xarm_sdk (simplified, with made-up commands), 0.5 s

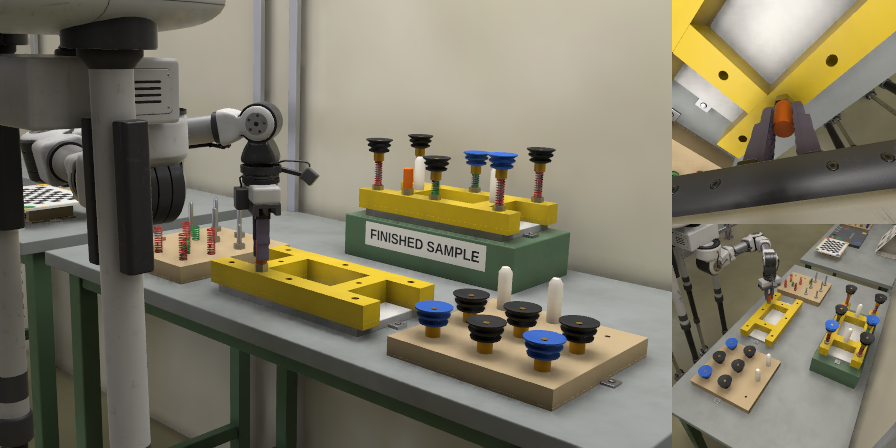R 542 90 57, 1 -1 -100, -51 -86 0, 19. Base. Camera -397 -976 407, 71 67 -21, 69 -72 2
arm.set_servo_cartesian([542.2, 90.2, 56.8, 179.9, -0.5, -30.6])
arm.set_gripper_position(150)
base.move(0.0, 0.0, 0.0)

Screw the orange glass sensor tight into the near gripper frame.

arm.set_servo_cartesian([541.9, 90.7, 57.6, 180.2, -0.2, -32.2])
arm.set_gripper_position(238)
base.move(0.1, -0.1, 0.0)
